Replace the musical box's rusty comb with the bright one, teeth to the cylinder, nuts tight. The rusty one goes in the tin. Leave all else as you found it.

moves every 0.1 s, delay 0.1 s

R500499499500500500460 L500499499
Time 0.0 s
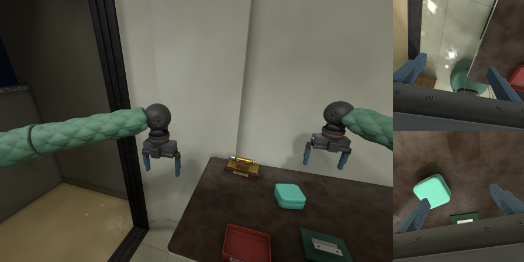C524 R625606397500600500596500473110e675565282 L468604384500600500596500473110e351564341

R492500504500508500460
R480503511500520500460
R468505519500527500460
R459507525500529500460e473505537
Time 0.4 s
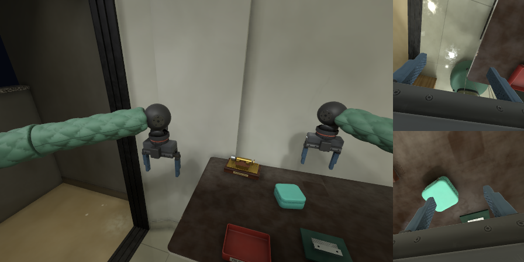C524 R619607401500600500589500455076e673566285 L468604385500600500596500473110e350564341

R456507527501529500463e469505540 L500498499
R455507527501530500500e467508539
R455507526501529500500e466506537
R455509526500530500500e462507539
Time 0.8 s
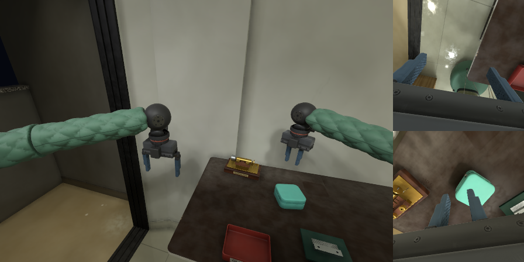C524 R601611413500600500561500421032e662568299 L468604384500600500596500473110e351564340

R456508527500530500500e460507538
R455508528501530500500e458507537
R455508527501530500500
R456508526501529500500
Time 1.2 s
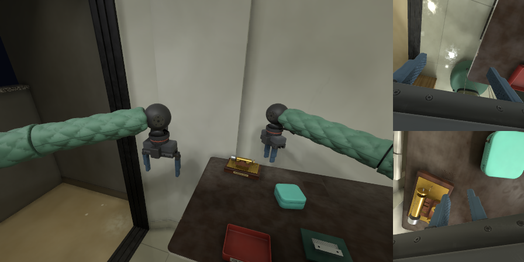C524 R581615425500600500521500402032e647569314 L468604384500600500596500473110e351563340

R462507523501529500500
R468506519501529501500e463505524
R481503512501522501500e474504516
R493500504500510500500
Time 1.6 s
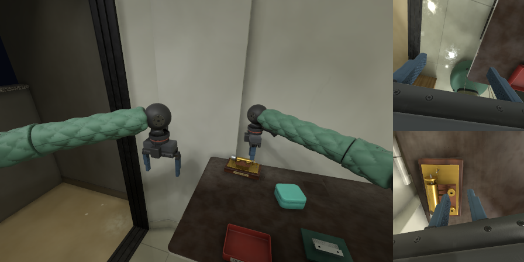C524 R565618434500600500479500402032e632571324 L469604384500600500596500473110e351563340

R500499499500502500500
hold
hold
hold
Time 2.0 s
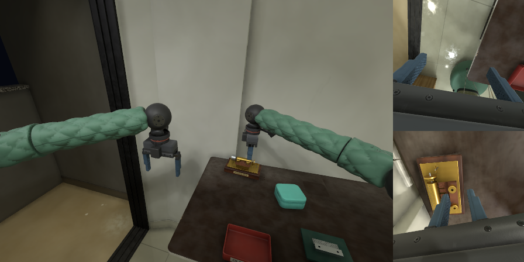C524 R564619435500600500474500403032e629571326 L469604384500600500596500473110e351563341

hold
R501497497
hold
R501497498
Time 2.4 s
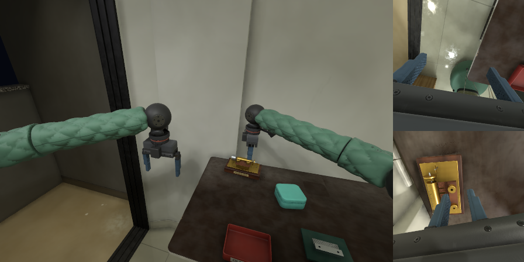C524 R565618435500600500474500403032e630571326 L469604384500600500596500473110e351563340

hold
hold
R501506502500507500500
R502515506500514500500
R502520507500517500500
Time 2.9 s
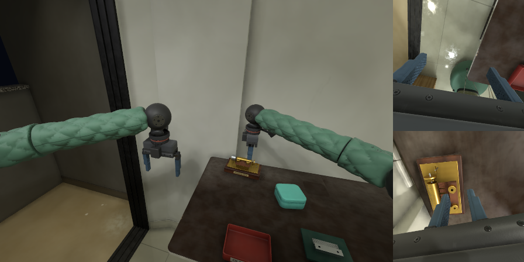C524 R565619435500600500470500405032e629572326 L469604384500600500596500473110e351563341

R502520507500517500500
R500517503501516500500
R500511500501515500500
R501504499500510500500
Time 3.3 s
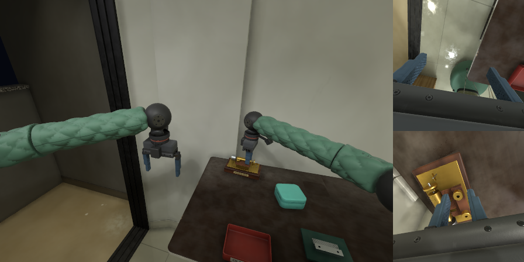C524 R565628438500600500447500415032e627577327 L469604384500600500596500473110e351563340

hold
hold
R501499498
R501499498500497500468e493498504
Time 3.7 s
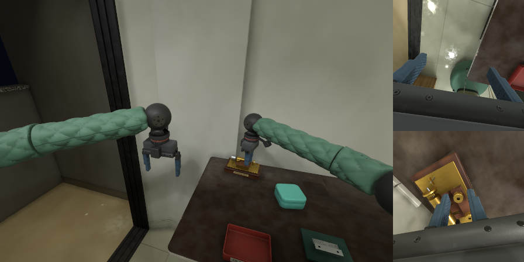C524 R565630438500600500440500420032e626578327 L469604384500600500596500473110e351563340

R501498498501486500500
R500497499501473500500
R500498499500459500500
R500498499500449500500e492499504
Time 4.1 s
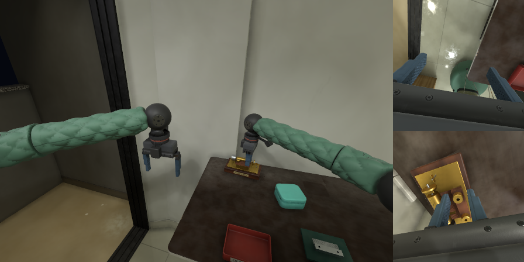C524 R565630438500600500458500409032e627577327 L469604384500600500596500473110e351563340

R501498499500445500500
R501498499500444500500
R501498499500445500500e492500504
R501498499500444500500
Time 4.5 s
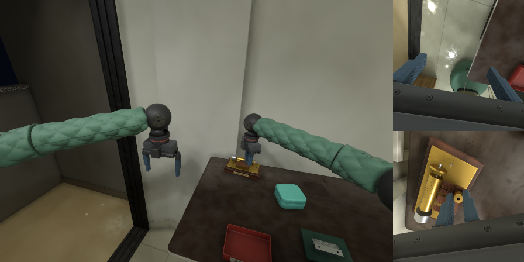C524 R565630438500600500535500406017e627576327 L469604384500600500596500473110e351563340

R501498499500445500500e491498506
R501498499500444500500
R501498499500444500500
R501499499500444500500e492500504
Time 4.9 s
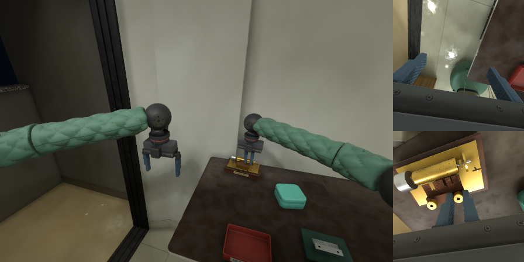C524 R565630438500600500593500462017e627574327 L469604384500600500596500473110e351563341

R501499499500443500500
R501499499500444500500e491501505
R500499499500444500500
R500499499500444500500e491500505
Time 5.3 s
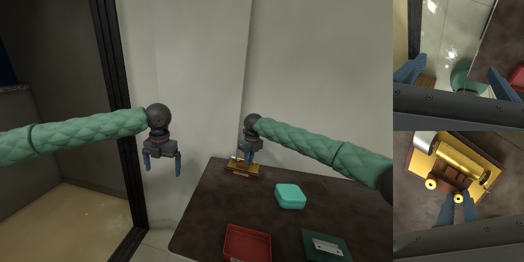C524 R565630438500600500590500543017e627573327 L469604384500600500596500473110e351563341

R500499499500443500500
R501499499500444500500e492500504
R501499499500445500500
R501499499500444500500
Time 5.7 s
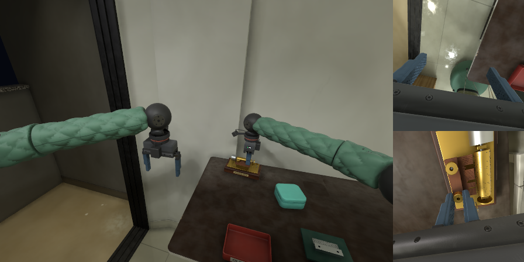C524 R565630438500600500528500596017e627572327 L469604384500600500596500473110e351563341

R501499499500443501500e493502503
R501499499500445501500
R501499499500444500500
R500499499501444500500e492500505
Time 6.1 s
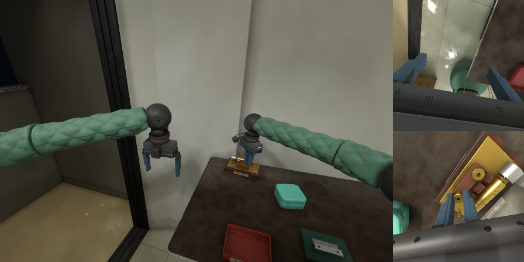C524 R565630438500600500448500586017e627571327 L469604384500600500596500473110e351564341

R500499499501444500500
R501499499500444500500
R501499499500445500500e491503505
R501499499501448500500
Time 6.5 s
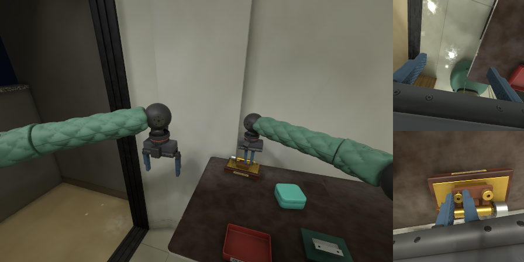C524 R565630438500600500402500519017e627570327 L469604384500600500596500473110e351563341

R501499499501468500500
hold
hold
R500499499500500500500
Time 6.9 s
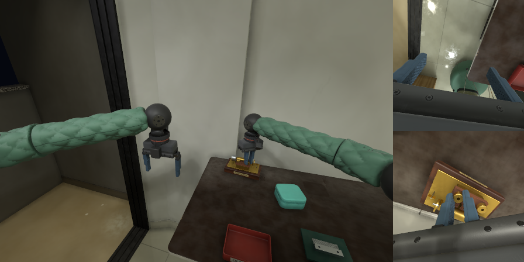C524 R565630438500600500405500469017e627570327 L469604384500600500596500473110e351564341

hold
R501499499500502500511
R501499499500514500500
R501499499500528500500e492502504
R500498498500541500500
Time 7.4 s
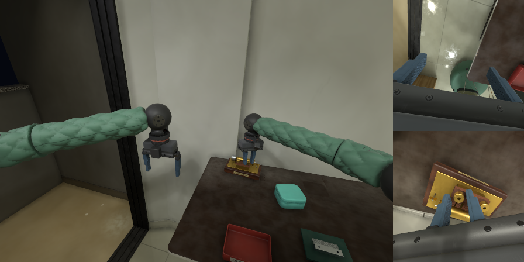C524 R565630438500600500401500483028e627571327 L469604384500600500596500473110e351563340

R500497498500551500500
R500498498500555500500e491505505
R501499499500556500500
R501498499500556500500
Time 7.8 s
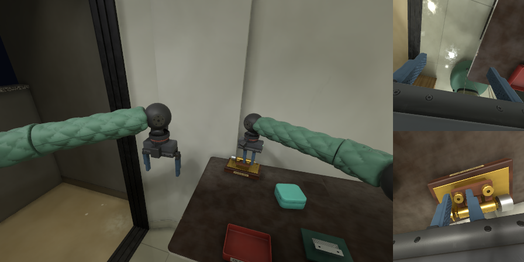C524 R565630438500600500416500555028e627571327 L469604384500600500596500473110e351563340

R500499498500557500500e492506504
R500499498500556500500
R500498499500556500500e491503505
R500498499500556500500
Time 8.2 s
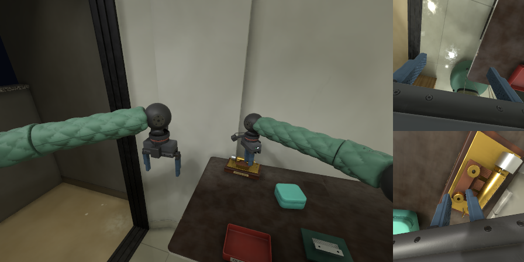C524 R565630438500600500484500599028e627571327 L469604384500600500596500473110e351563340

R501497499500557500500
R501499498500555500500e492507504
R501499499500555500500
R500498499500555500500e490505506
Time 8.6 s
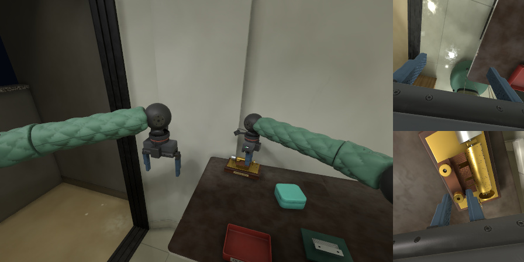C524 R565630438500600500564500577028e627572327 L469604384500600500596500473110e351564340

R500499499500556500500
R500498499500557500500e491504505
R501498498500556500500
R501497499500556500500
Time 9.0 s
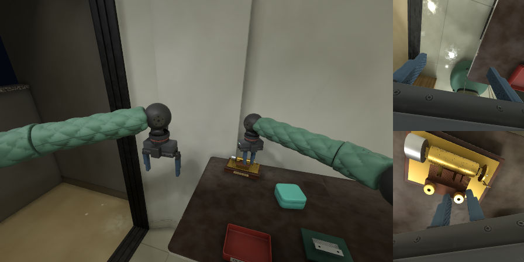C524 R565630438500600500600500505028e627573327 L469604384500600500596500473110e351563340

R501499499500557500500e491508504
R500499499500555500500
R500499498500556500500e491506505
R501499498500556500500
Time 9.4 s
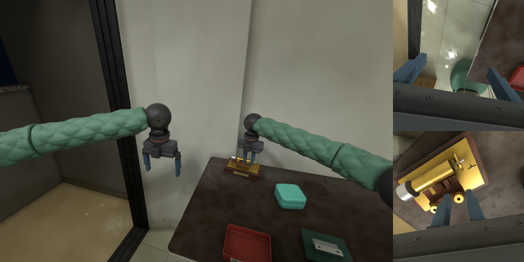C524 R565630438500600500570500429028e627575327 L469604384500600500596500473110e351563340

R501498499500556500500e492507503
R501498499500556500500
R500498499500556500500e491506504
R500499498500556500500
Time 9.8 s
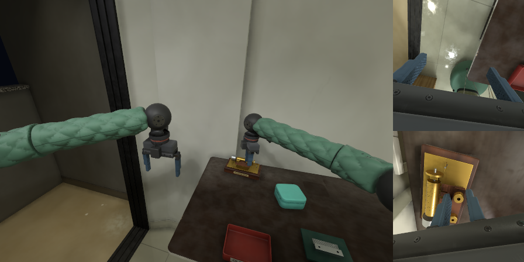C524 R565630438500600500494500400028e627576327 L469604384500600500596500473110e351563340

R500498498501551500500e492505505
R501498499501533500500
R501498499500513500500
hold
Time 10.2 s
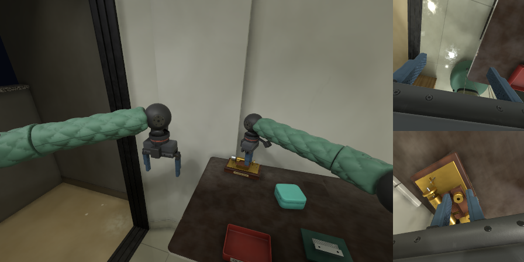C524 R565630438500600500439500421028e627577327 L469604384500600500596500473110e351563340

hold
R501498499500486500473
R501498499500471500500
R501498499501458500500e494499503
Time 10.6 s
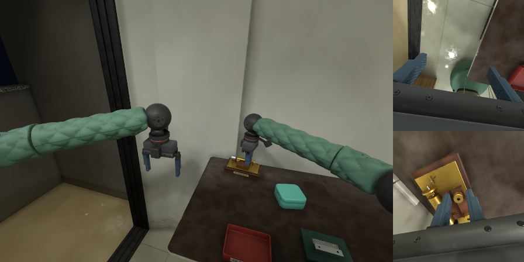C524 R565630438500600500449500414018e627577327 L469604384500600500596500473110e351563340

R501498499501449500500
R501498499500445500500
R500498499500444500500e492498504
R500498499500444500500
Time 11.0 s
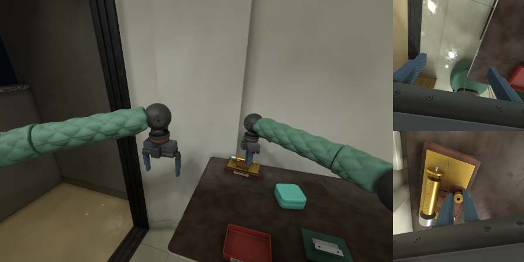C524 R565630438500600500522500403017e627576327 L469604384500600500596500473110e351563340

R501498499500444500500
R501498499500444500500e492500504
R501498499500443500500
R501498499500445500500e492499504
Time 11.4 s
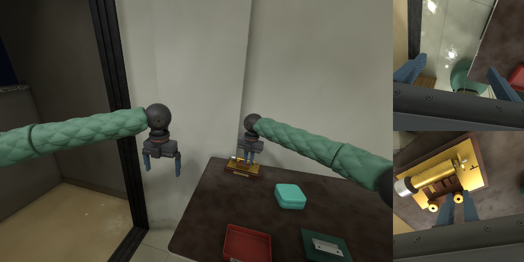C524 R565630438500600500588500452017e627575327 L469604384500600500596500473110e351564340

R501498499500444500500
R500498499500444500500e491500505
R500499499500445500500
R500499499500444500500e491500505
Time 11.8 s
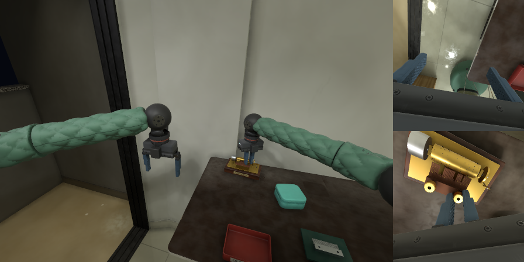C524 R565630438500600500595500533017e627573327 L469604384500600500596500473110e351563340

R501499499501444500500
R501499499501443500500
R501499499500443500500e492500504
R500499499500443500500
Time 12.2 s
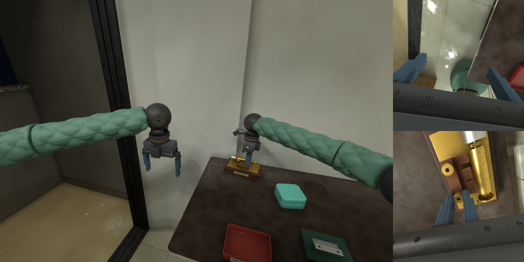C524 R565630438500600500539500592017e627572327 L469604384500600500596500473110e351563341

R500499499500444500500
R500499499500444500500e491502505
R501499499500445500500
R501499498500444500500e492500505
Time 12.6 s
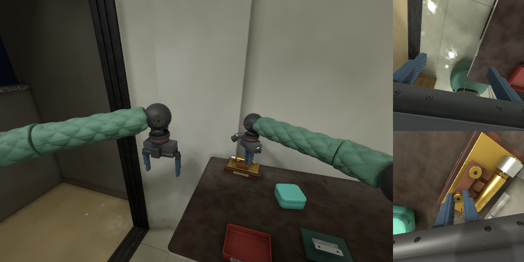C524 R565630438500600500457500590017e627571327 L469604384500600500596500473110e351564341

R501499498500445500500
R500499499500444500500
R500499499500443500500e491502505
R500499499500445500500
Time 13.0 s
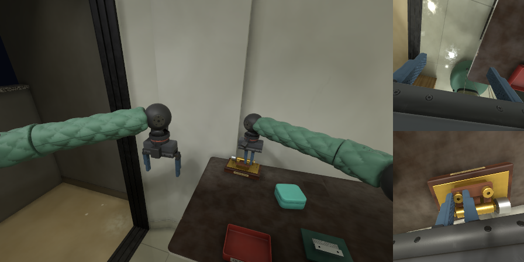C524 R565630438500600500404500529017e627571327 L469604384500600500596500473110e351563341

R501499499500447500500
R501499499500467500500
R501499499500488500500
hold
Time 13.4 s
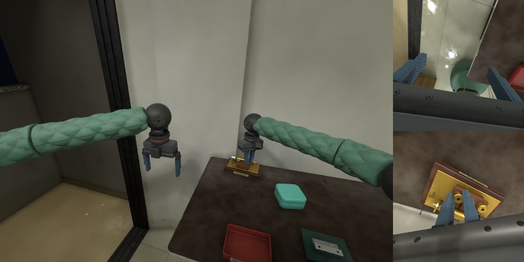C524 R565630438500600500405500470016e627570327 L469604384500600500596500473110e351563341

hold
R500499499500514500511e491501505
R500499499500529500500
R500499499500542500500
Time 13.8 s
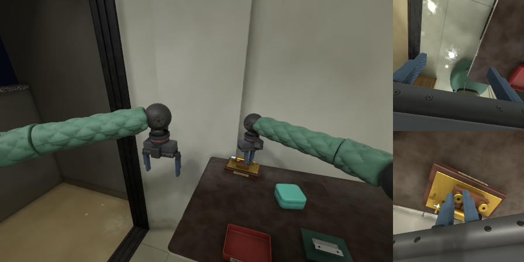C524 R565630438500600500402500483020e627570327 L469604384500600500596500473110e351564341

R501498498500551500500e493505503
R501498498500555500500
R501498498500557500500e492504504
R500499498500556500500
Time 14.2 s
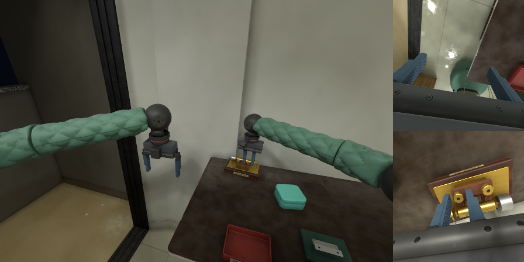C524 R565631438500600500417500555027e627571327 L469605384500600500596500473110e351564340

R500498499500555500500
R500499499500556500500e490505506
R501498499500556500500
R501497499500557500500
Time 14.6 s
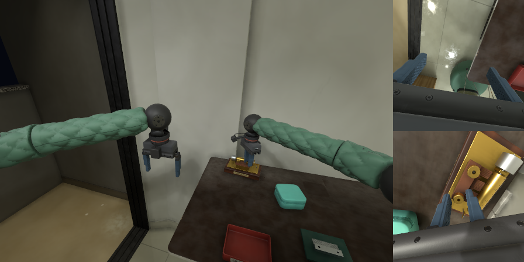C524 R565630438500600500484500599027e627572327 L469604384500600500596500473110e351563340

R501498498500557500500e492505504
R500499499500557500500
R500498499500556500500
R500499499500556500500e491507504
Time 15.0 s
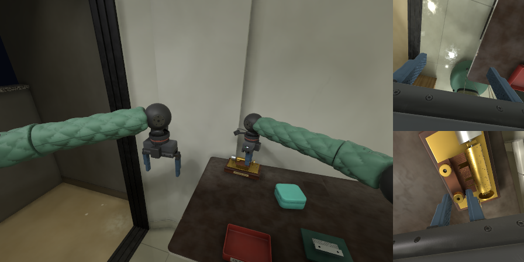C524 R565630438500600500564500577027e627572327 L469604384500600500596500473110e351563340

R501498499500556500500
R501498499500556500500e491504505
R501499498500556500500
R500498498500555500500e491505505
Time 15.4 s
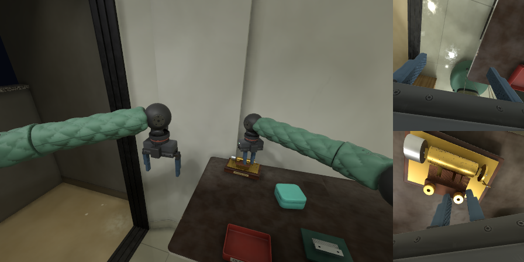C524 R565630438500600500600500505027e627573327 L469604384500600500596500473110e351563340

R500498499500556500500
R500498499501555500500e492506504
R501499498501556500500
R501498498500556500500e492505504
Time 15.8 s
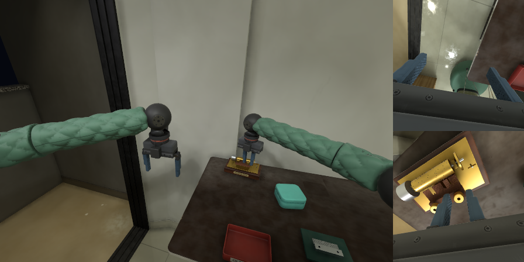C524 R565630438500600500570500429027e627574327 L469604384500600500596500473110e351563340

R501499499500556501500
R501498499500555500500
R501499498500556500500e491506505
R500498499500555500500
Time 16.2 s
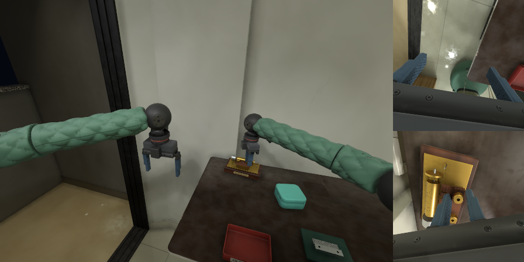C524 R565630438500600500494500400027e627576327 L469604384500600500596500473110e351563340

R500498499500553500500
R500499499500532500500
R501498499501512500500
hold
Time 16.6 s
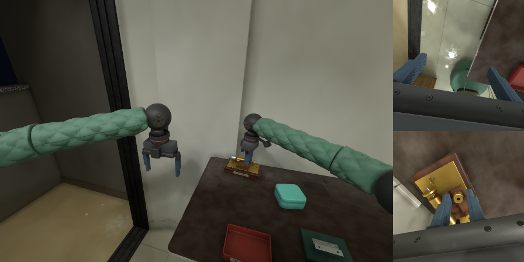C524 R565630438500600500438500421027e626578327 L469604384500600500596500473110e351564340

hold
R500499498500486500473e492499505
R500499499500471500500
R501498499500457500500
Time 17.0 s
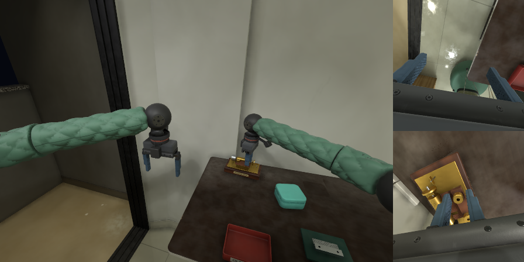C524 R565630438500600500449500414027e627577327 L469604384500600500596500473110e351563340

R501498499500448500500e492500504
R501498499500446500500
R501498499500445500500e492499504
R501498499500445500500
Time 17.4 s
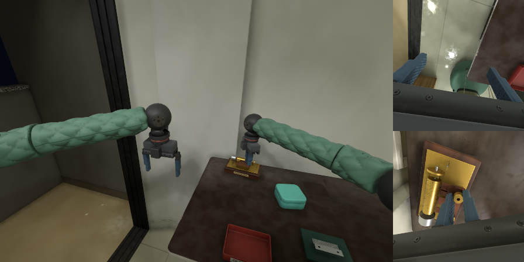C524 R565630438500600500523500403017e627576327 L469604384500600500596500473110e351563340

R501498499500444500500e491498506
R501497499500445500500
R501497499500444500500
R501497499500444500500e492499504
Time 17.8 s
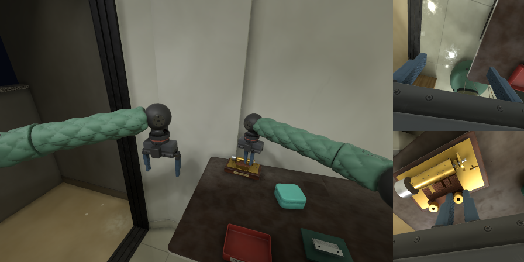C524 R565630438500600500588500452017e627574327 L469604384500600500596500473110e351563340

R500497499500444500500
R500497499500444500500e491498505
R500497499500444500500
R501497499500444500500
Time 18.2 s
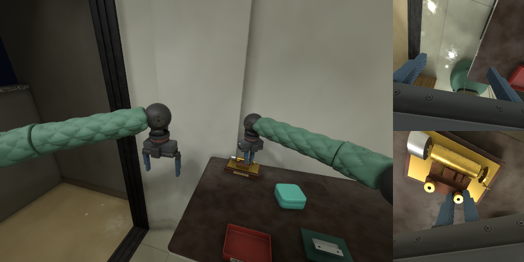C524 R565630438500600500594500533017e627573327 L469604384500600500596500473110e351563340

R501497499500444501500e492501504
R501497499500443501500
R501497499501444500500
R500497499501444500500e491500506
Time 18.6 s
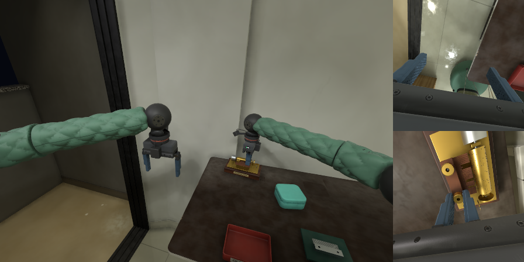C524 R565630438500600500539500592017e627572327 L469604384500600500596500473110e351563340

R500497499500445500500
R500497499500445500500
R500497499500445500500e492502503
R501497499500443500500
